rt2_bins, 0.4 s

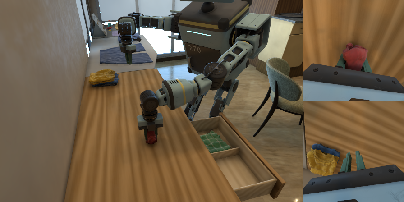R 427 -329 991, 0 0 -100, -8 100 0, 15. L 655 158 814, 0 0 -100, -86 51 0, 33. Base. Camera 1055 675 1445, -52 -65 -55, -77 64 -4

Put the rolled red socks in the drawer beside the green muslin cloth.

0 128 128 128 128 128 128 220 127 128 136 128 128 128 180 128 128 128
